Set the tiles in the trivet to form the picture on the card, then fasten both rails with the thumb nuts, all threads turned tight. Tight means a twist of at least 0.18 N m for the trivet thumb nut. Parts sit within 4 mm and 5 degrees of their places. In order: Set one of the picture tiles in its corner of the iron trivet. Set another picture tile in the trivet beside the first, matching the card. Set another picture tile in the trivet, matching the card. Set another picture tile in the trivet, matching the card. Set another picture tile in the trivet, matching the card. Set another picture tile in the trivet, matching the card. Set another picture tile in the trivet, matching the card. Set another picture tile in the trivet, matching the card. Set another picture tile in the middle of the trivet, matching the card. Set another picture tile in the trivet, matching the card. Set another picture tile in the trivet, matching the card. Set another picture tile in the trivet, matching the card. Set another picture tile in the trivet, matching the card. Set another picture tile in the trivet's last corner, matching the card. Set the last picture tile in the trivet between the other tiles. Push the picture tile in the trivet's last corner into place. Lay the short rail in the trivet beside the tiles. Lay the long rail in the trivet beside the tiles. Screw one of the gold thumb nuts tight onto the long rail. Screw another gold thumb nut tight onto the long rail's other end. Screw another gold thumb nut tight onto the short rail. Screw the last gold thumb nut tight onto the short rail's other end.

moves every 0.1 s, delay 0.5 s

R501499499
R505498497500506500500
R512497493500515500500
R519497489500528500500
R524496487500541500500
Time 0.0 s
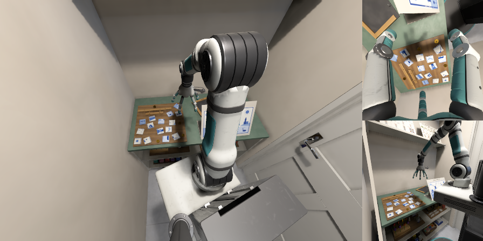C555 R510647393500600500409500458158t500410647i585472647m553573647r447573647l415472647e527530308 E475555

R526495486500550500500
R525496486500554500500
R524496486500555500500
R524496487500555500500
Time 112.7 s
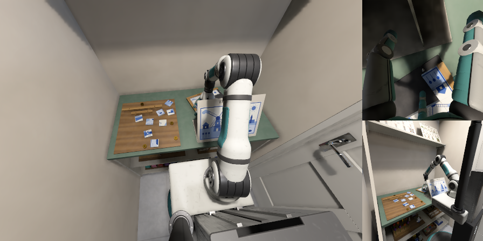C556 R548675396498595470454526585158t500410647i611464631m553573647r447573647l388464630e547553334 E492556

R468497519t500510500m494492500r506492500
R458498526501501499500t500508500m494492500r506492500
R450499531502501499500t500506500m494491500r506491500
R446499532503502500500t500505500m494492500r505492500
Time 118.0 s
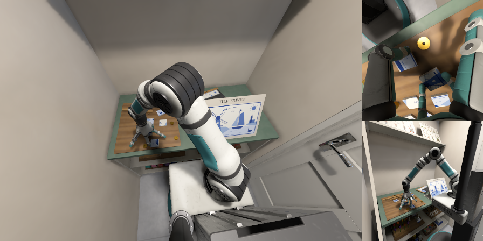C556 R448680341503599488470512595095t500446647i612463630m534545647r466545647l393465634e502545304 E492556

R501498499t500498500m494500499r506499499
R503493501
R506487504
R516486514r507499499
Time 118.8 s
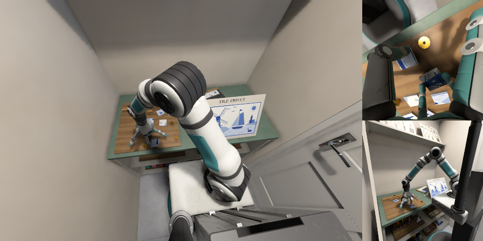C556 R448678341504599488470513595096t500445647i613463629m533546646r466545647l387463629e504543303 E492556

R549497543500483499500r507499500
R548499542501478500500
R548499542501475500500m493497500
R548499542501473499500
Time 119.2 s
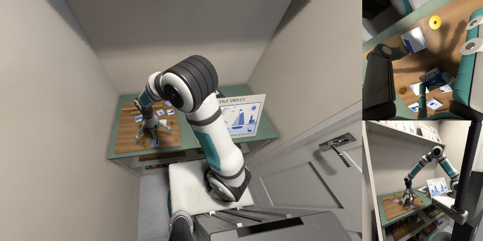C556 R461674353503599489468512594096t500445647i613463629m533546647r467545646l387463629e511541308 E492556

R548499542501472499500
R549499542501471499500m493498499r508498499
R550499541501471499500
R551499540501470500500m492498499
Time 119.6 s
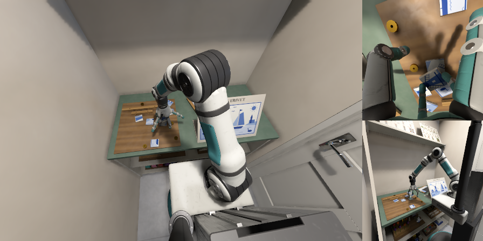C556 R482674372506599490443512582096t500444647i613463629m533546647r467545647l387463629e519543315 E492556

R551499538501470500500
R552498537501470499500
R554499535501471499500r509499500
R556499532501472500500m492499499
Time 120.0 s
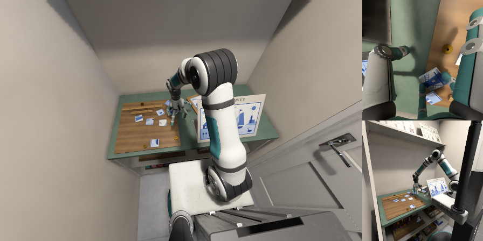C556 R503673391510599493415512551096t500444647i613463629m533545647r467545647l387463629e526546323 E492556

R557499529501474500500
R557500526501476499500r509498499
R555501523501479499500
R545503518501485500500
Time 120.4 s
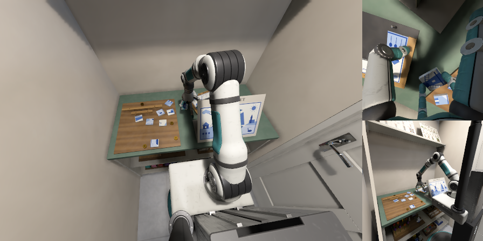C556 R525673408512599499401512509095t500444647i613463629m533545647r467545647l387463629e535550330 E492556

R532505512501490500500r509498499
R517507506500494499500m491499499
R507507502500496499500
R502505500
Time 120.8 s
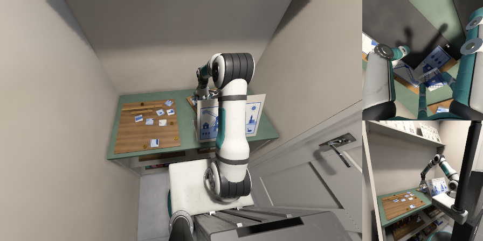C556 R549674421512599503405512471096t500444647i613463629m533545647r467545647l387463629e545555335 E492556

hold
hold
hold
R499505500m490498499
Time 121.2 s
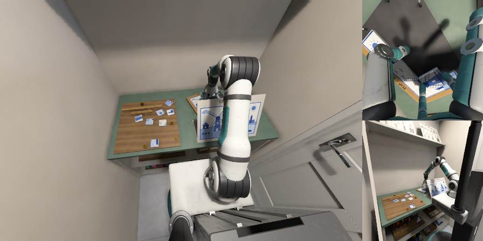C556 R561677426511599505410512458096t500444647i613463629m533545647r467545647l387463629e549558338 E492556

R499511501
R500512501
R500509499
R500506499r509498498
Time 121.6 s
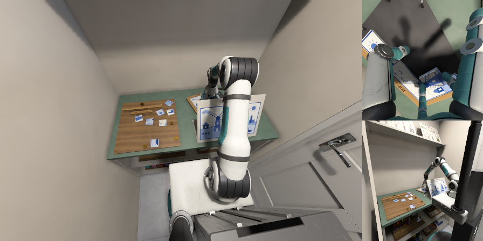C556 R561678426511599505411512457096t500444647i613463629m533545646r467545647l387463629e549558338 E492556

R500503499t500498500m491500499r508499498
Rt500495500m493503500r506503499
Rt500491500m496507500r503507500
Rt500492500m498509500r502508500
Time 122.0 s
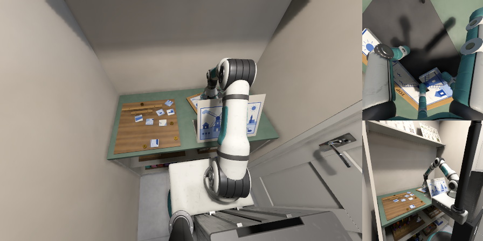C556 R561682426511599505410512457096t500444647i613463629m533545646r467545647l387463629e549561340 E492556

Rm499507500r501507500
Rm500506500r501506500
Rm500505499r500505500
Rm500504499r499504500
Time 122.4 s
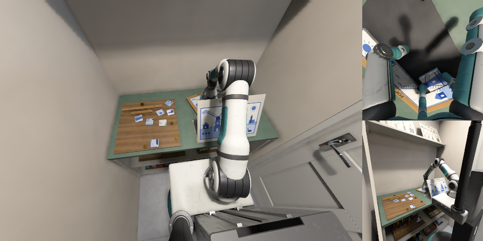C556 R561683426511599505410512457103t500440647i613463629m533548647r466548646l387463629e549562340 E492556

Rm500503499
R501499499
R502498499502500501500m500501500r498499500
R506496499508500504500m503497500r497497500
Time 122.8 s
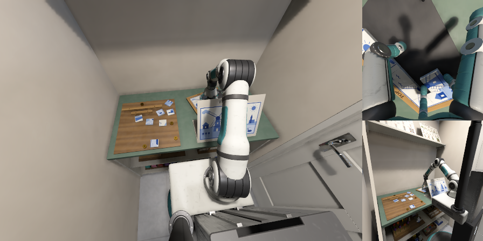C556 R561683427511599505410512457114t500435647i613463629m534555647r465554646l387463629e549562340 E492556

R509494500513500506500m504496501
R506495502510500505500
R499498505
R493500508
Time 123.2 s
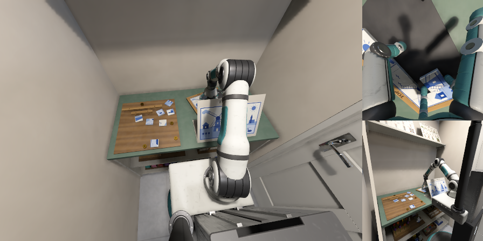C556 R561683426511599506410512457117t500435647i613463629m535557646r464556646l387463629e549561340 E492556

R490499510
R491498508
R493499506
R496499504
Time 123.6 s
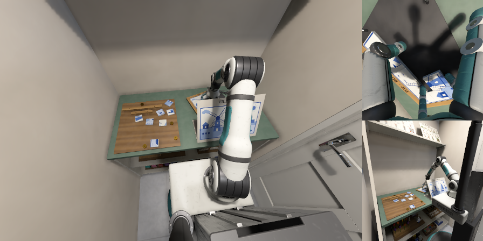C556 R563682428504598519410512459116t500435647i613463629m539554647r461554646l387463629e552557337 E492556

hold
hold
Rm497500500
Rm496500500
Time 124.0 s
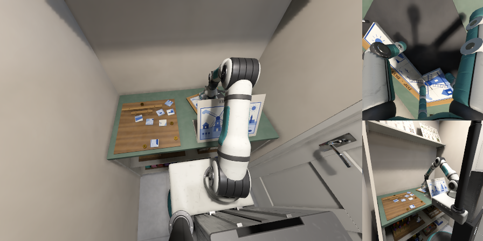C556 R559682432504598519410512459116t500435647i613463629m539553647r461554646l387463629e550559339 E492556

R502499497
R504498495
R504495496m496500500
R503492497m499500500
R501488498m501500500
R499486498
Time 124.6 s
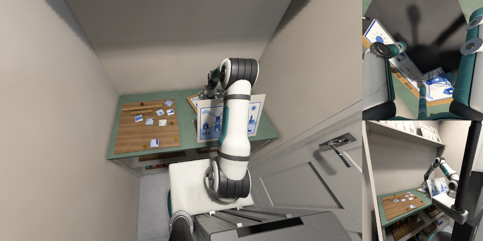C556 R559682432504598518410512458116t500435647i613463629m540553647r461554646l387463629e550559339 E492556

R494487494500502500500
R486489488500506500500m501500500
R474491480499516500500
R464494474498527499500
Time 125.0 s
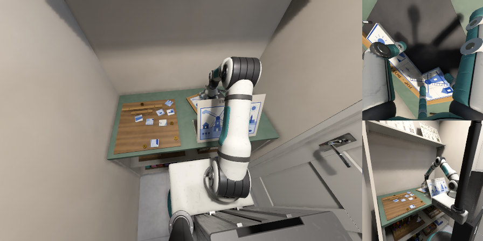C556 R560679431504598519410512459115t500435647i613463629m537553647r461554646l387463629e550557337 E492556

R461497472497533499500
R463498473497536500500
R464499473497538501500
R463499471496541502500
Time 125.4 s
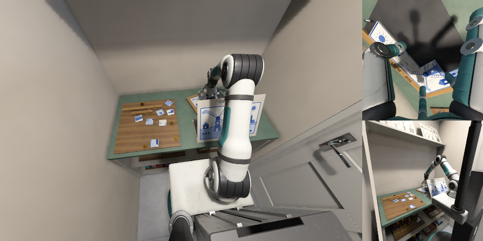C556 R553674426506598518405512470115t500435647i613463629m538553647r461554646l387463629e547552333 E492556

R461499470496545502500
R458499469496548503500
R456499467497549504500
R455499466497548504500
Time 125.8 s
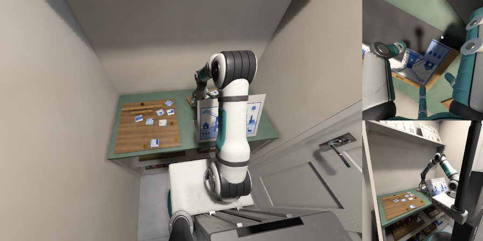C556 R537674414514599508403512522115t500435647i613463629m538553647r461554646l387463629e538549329 E492556

R454499465498545504500
R455500466499535504500
R458499467499523503500
R456499466499512502500
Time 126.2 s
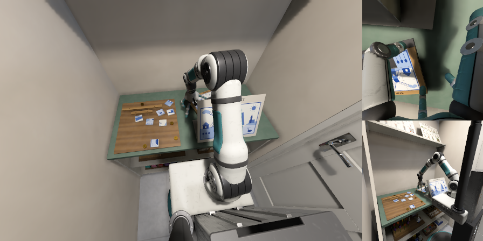C556 R519674400511599494440511579115t500435647i613463629m538553647r461554646l387463629e531548326 E492556

R452499464
R450501462
R451503462
R459504469
